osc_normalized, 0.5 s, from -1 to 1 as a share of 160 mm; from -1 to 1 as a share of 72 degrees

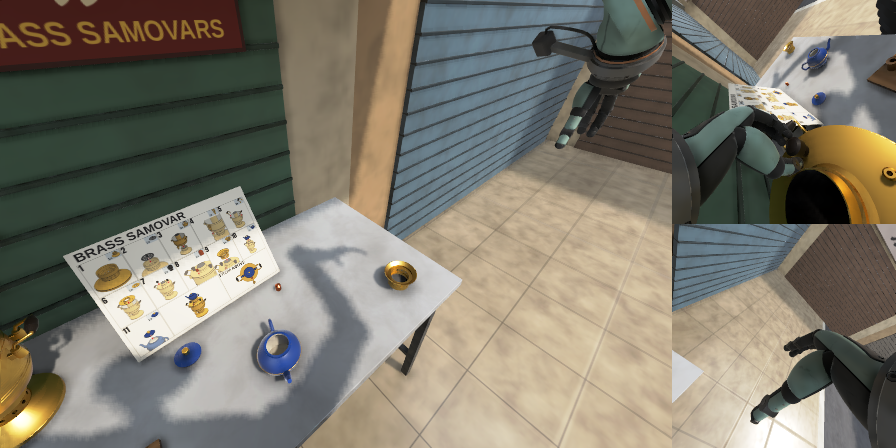R 520 -440 530, 1 0 -100, 50 -87 1, 81, tips 13 -10 103, 18 89 104, 3 90 105. L 432 588 246, 0 0 -100, -55 84 0, 28, tips 13 -19 104, 21 -61 106, 5 -59 105. Base. Camera 132 -9 689, 77 -9 -63, -10 -99 1

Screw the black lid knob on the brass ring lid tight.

[0.000, 0.000, 0.000, 0.000, 0.000, 0.000, -1.00, 0.000, 0.000, 0.000, 0.000, 0.000, 0.000, 0.000, 0.000, 0.000, -0.028, -0.023, -0.002, 0.000, 0.000, 0.000, 0.25, -0.001, 0.005, 0.007, -0.006, 0.005, -0.006, 0.000, 0.000, 0.000, 0.000, 0.000, 0.000]
